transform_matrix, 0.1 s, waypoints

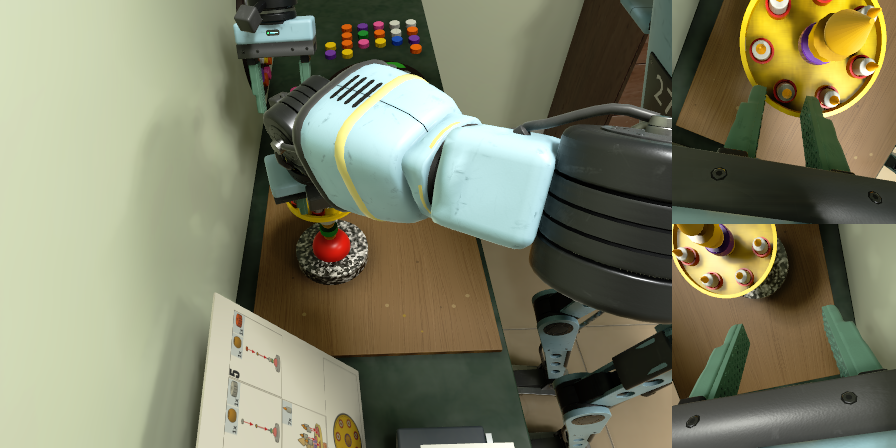R 633 -128 1097, 1 35 -94, 100 0 1, 60. L 580 26 1036, 9 -33 -94, -97 -26 0, 29. Base. Camera 498 485 1535, 8 -64 -77, -100 -3 -8
right matrix: 0.000 1.000 0.007 0.633 0.937 -0.003 0.349 -0.128 0.349 0.006 -0.937 1.097; gripper: 0.060
left matrix: 0.241 -0.966 0.088 0.580 -0.910 -0.257 -0.326 0.026 0.338 -0.001 -0.941 1.036; gripper: 0.029
base: 0.000 0.000 0.000

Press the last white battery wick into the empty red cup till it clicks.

right matrix: 0.000 1.000 0.007 0.632 0.937 -0.003 0.349 -0.127 0.349 0.006 -0.937 1.097
left matrix: 0.237 -0.967 0.097 0.571 -0.906 -0.256 -0.336 0.051 0.350 -0.008 -0.937 1.060; gripper: 0.060
